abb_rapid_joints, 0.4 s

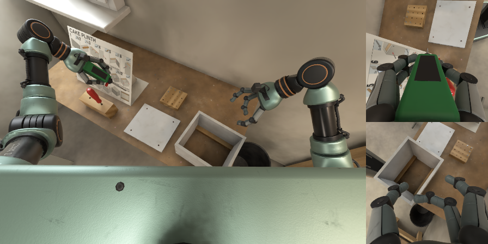R joints 6 34 125 75 -106 32, 392 -200 286, 0 55 -83, 100 7 5, 44, tips 0 -47 145, 12 44 147, -12 -17 119. L joints 37 30 69 56 -108 -22, 578 357 249, 6 -49 -87, -92 30 -23, 35, tips 0 27 145, 12 -26 146, -12 -25 146. Torso joints 794. Base. Camera 115 1 773, 42 0 -91, 1 -100 0
T_ROB_R: MoveAbsJ [6.1,34.4,125.1,74.6,-106.5,32.4], vmax, fine, tool0;
T_ROB_R: g_MoveTo 43.5;
T_ROB_R: Set_thumb [0.0,-47.0,145.3];
T_ROB_R: Set_index [11.5,44.0,147.3];
T_ROB_R: Set_middle [-11.5,-16.6,119.2];
T_ROB_L: MoveAbsJ [37.0,30.4,69.0,56.3,-107.6,-22.4], vmax, fine, tool0;
T_ROB_L: g_MoveTo 34.8;
T_ROB_L: Set_thumb [0.0,26.7,144.6];
T_ROB_L: Set_index [11.5,-25.5,146.1];
T_ROB_L: Set_middle [-11.5,-25.0,146.2];
Set_torso [794.2];
Set_base [0.0,0.0,0.0];

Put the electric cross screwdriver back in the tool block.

T_ROB_R: MoveAbsJ [6.0,34.6,125.1,74.7,-106.4,32.5], vmax, fine, tool0;
T_ROB_R: g_MoveTo 43.3;
T_ROB_R: Set_thumb [0.0,-47.1,145.2];
T_ROB_R: Set_index [11.5,43.8,147.3];
T_ROB_R: Set_middle [-11.5,-16.5,119.4];
T_ROB_L: MoveAbsJ [41.8,31.3,64.4,39.7,-105.5,-34.6], vmax, fine, tool0;
T_ROB_L: g_MoveTo 19.8;
T_ROB_L: Set_thumb [0.0,-15.9,120.0];
T_ROB_L: Set_index [11.5,9.0,130.9];
T_ROB_L: Set_middle [-11.5,9.2,131.1];
Set_base [-0.2,-0.2,0.0];
